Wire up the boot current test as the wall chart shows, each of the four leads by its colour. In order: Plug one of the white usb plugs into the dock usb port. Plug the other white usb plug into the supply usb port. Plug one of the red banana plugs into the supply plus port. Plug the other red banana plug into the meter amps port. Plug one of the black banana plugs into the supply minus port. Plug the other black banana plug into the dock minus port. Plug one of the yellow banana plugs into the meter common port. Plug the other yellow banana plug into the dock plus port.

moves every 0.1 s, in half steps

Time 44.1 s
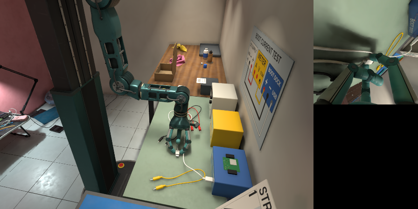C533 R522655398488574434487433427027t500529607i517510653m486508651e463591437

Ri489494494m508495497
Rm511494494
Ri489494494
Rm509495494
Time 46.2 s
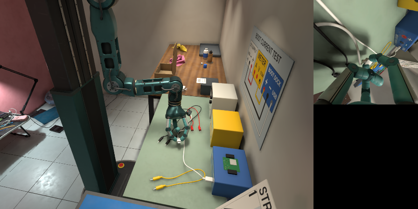C533 R524648412511570430510429431025t500529607i516509651m487507650e455591439

R503494589494438499500
R503498589497438500500
R502498588500438500500
R504498586502438503500
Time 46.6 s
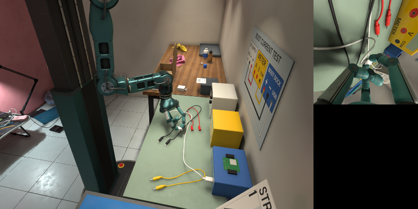C533 R525647431540569439538427443025t500529607i516509651m487507650e446590436

R504498586505438504500
R504500581506440505500
R505504575506446508500
R506506560506456508500
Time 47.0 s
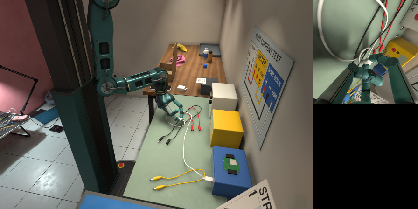C533 R527648448557572462561431461025t500529607i516509651m487507650e445590434

R505506544505468506500
R502504523502482503500
hold
hold
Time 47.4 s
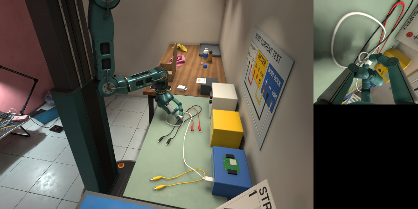C533 R528648452560574470567433467025t500529607i516509651m487507650e446590434

R500500500
R501496502
R504474505
R512452513499496496500
R534456537496490491500
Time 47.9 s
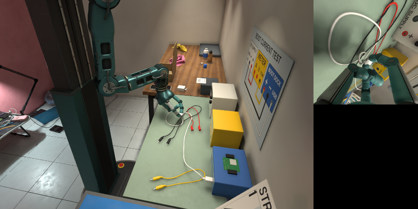C533 R529643453561574470566432468025t500529607i516509651m487507650e447590434

R556472563494484485500
R572482581495482489500
R578486587498480497500
R581486587503480508500
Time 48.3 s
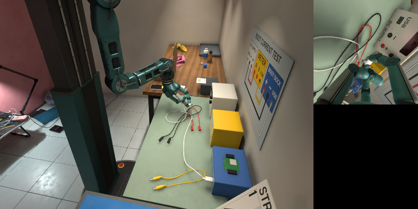C533 R542639468569568476565427478025t500529607i516509651m487507650e459591441

R577486585506480518500
R572484579507480527500
R567484568508482531500
R557492545506488525500
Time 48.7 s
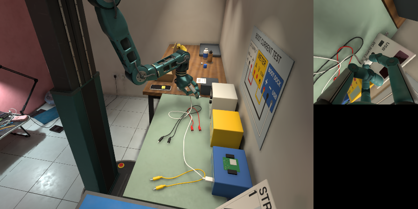C533 R557636484559579488578439485025t500529607i516509651m487507650e481586454

R546500523505494516500
R525502507
R508498501
R499500498500500500500
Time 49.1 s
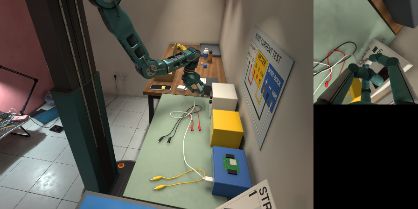C533 R563636488554584491583446486025t500529607i516509651m487507650e489582458

R500500500
hold
Ri493496501m508495500
Ri486492493m515492491
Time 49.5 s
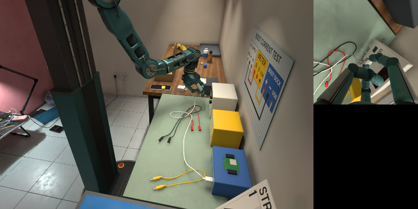C533 R564636488554584491583446486025t500529607i516509652m487507651e490582458

hold
hold
Rm513493492
Ri485491492
hold
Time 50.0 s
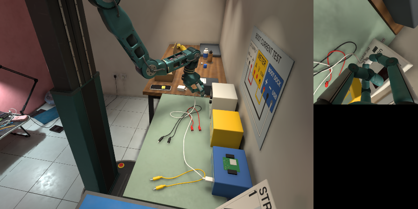C533 R563636488554584491583446486024t500529607i516509652m488507650e490582458

hold
hold
hold
hold
R506514508500496500500
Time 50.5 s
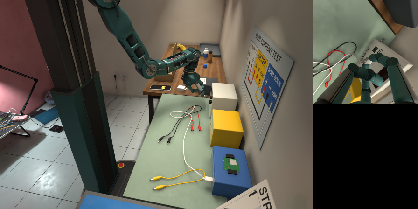C533 R563636488554584491583446486024t500529607i516509652m489507650e490582458

R512530516500494500500
R515538521500492500500
R518536521500492500500
R520530517
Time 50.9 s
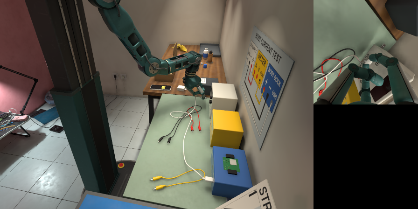C533 R567643491554584493583446490024t500529607i516509652m489507650e493579460

R520520510502496499500
R515510504
R512502499
R508500497
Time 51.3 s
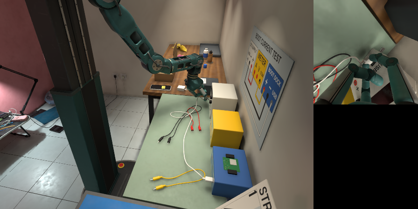C533 R570646493555584495583445491024t500529607i516509652m488507650e496577462

R508500497
R504500495
R502500493
R504500495
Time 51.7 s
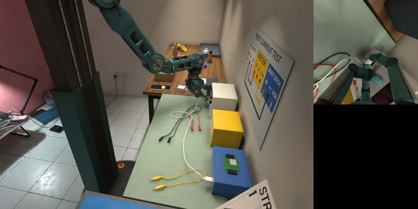C533 R571646492555584495583445491025t500529607i516509652m488507650e497577462

R506500498
R509502499
R513502498
R516502498500500500500
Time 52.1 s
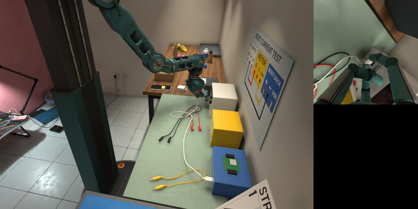C533 R571646491554584495583446491024t500529607i516509652m489507650e498576462

R519502499
R519502499
R520500497
R520500497
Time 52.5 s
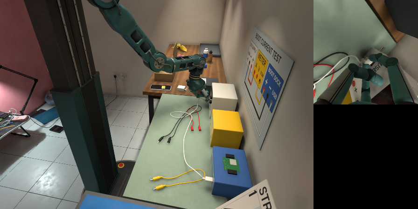C533 R572647491554584495584446491024t500529607i516509652m489507650e499575462

R523500498
R523498498
R525496497
Rm509495495
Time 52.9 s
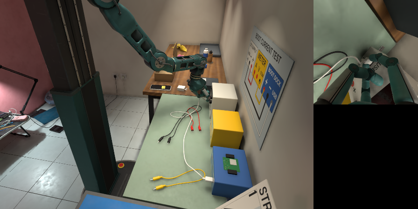C533 R573646491554584495584446491024t500529607i516509652m489506650e500575462

Ri488493494
hold
hold
R510500500
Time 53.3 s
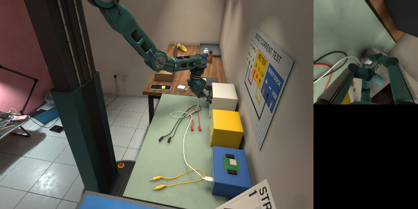C533 R573646491554584495584446491024t500529607i516509652m489507649e501575462

R503500500
R497500502
R494500502
R494500502
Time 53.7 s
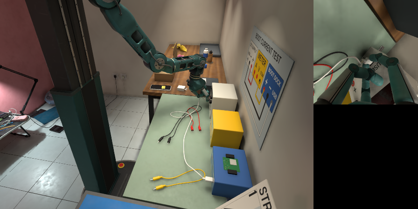C533 R573646491554584495583445491025t500529607i516509652m488507650e499576462

hold
R494500502
Rm509495495
hold
Ri506504500m493504499
Ri508505500
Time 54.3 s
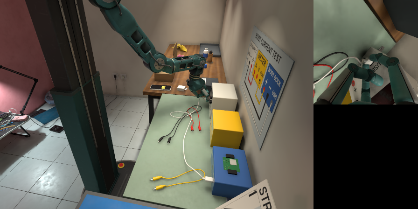C533 R572646491554584495583445491028t500529607i518511652m485508649e498576462

R496500501i507504499m493504499
Ri505503500m491505500
Ri500500501m494503502
R502500499m497502503
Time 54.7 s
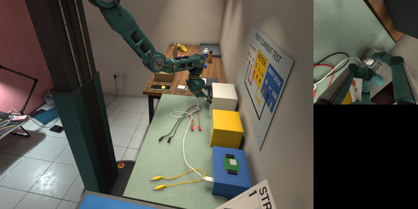C533 R572646492554584495583445491039t500529607i524514652m477513650e498576462

Rm500500503
hold
hold
Rm501499500
hold
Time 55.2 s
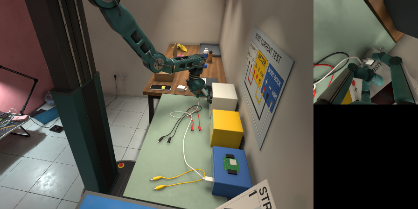C533 R572646492554584495583445491038t500529607i523513653m477513652e498576462

Ri499500500
hold
R497496500
R480474500500504500500
R461456494499510498500
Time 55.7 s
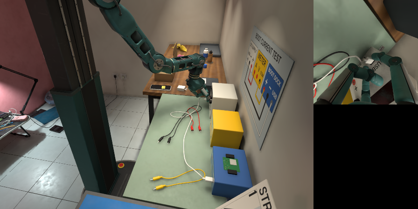C533 R571644491554584494583446490037t500529607i522513653m478513652e497577461

R455464469497528492500
R459486441496548488500
R463502425495560486500
R466506423495562486500
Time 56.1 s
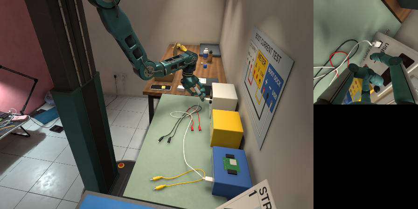C533 R562640481556580477573440469037t500529607i522513653m478513652e486584456

R468506422495562489500
R468504422494564492500
R469504421494564495500
R468504419495562496500
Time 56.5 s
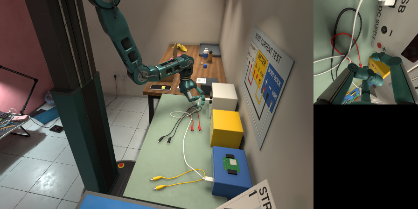C533 R555641465544575451550434443037t500529607i522513653m478513652e480586452

R470504418497562500500
R470504418501564502500
R472504421503560500500
R474504427503556500500
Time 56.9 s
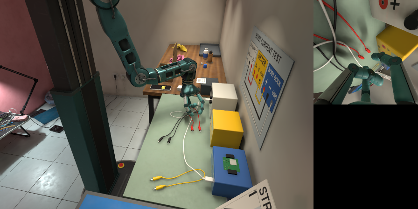C533 R548642448518576437521434427037t500529607i522513653m478513652e479587448

R480508443503544500500
R486510461501530502500
R490510480501514502500
R498504494
